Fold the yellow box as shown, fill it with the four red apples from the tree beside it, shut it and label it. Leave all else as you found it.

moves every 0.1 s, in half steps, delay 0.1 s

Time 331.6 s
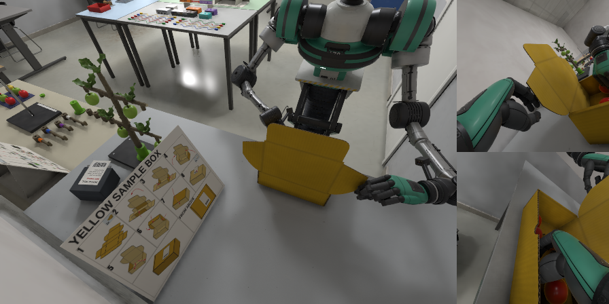C549 R551674385500600499572499431005t515536624i524556625m506556625r490540567l478539560e510634479 L586642327423564502564577498005t515463624i523443625m506443625r490460566l478461560e655635402

hold
Ri500503501
Ri500503500
hold
hold
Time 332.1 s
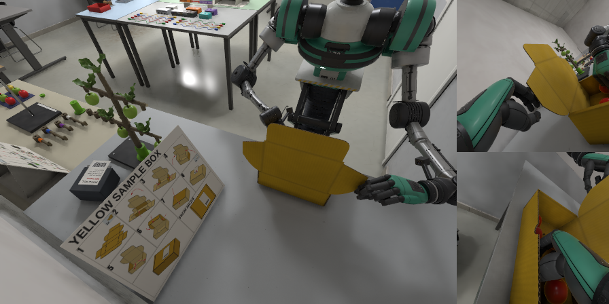C549 R551674385500600499572500431005t515538625i523558626m506557625r490540567l478539560e509634479 L586642327423564502564577498005t515463624i523443625m506443625r490460566l478461560e655635402

R500534502t500499500i500499500
hold
Ri500498500
hold
hold
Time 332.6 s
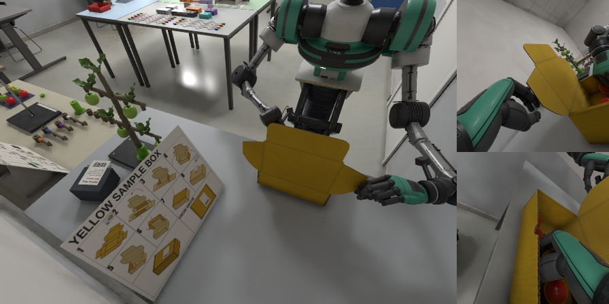C549 R551674385500600499572500431006t515536625i524558626m506557625r490540567l478539560e510634479 L586642327423564502564577498005t515463624i523443625m506443625r490460566l478461560e655635402

hold
hold
Ri500499499
hold
Rt500501499
